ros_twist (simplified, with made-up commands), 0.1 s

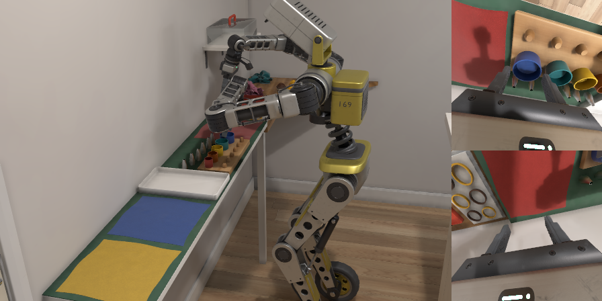R 504 -189 182, 26 2 -96, -10 100 0, 71. L 418 26 70, 27 2 -96, -10 100 0, 65. Base. Camera -356 1864 856, 36 -84 -40, -93 -37 -4

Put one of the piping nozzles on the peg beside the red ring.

right_twist: {linear: {x: 0.000, y: 0.000, z: 0.000}, angular: {x: 0.00, y: 0.00, z: 0.00}}
right_gripper: {position: 0.071}
left_twist: {linear: {x: 0.030, y: 0.114, z: 0.050}, angular: {x: -0.03, y: 0.16, z: 0.08}}
left_gripper: {position: 0.061}
cmd_vel: {linear: {x: 0.000, y: 0.000}, angular: {z: 0.00}}
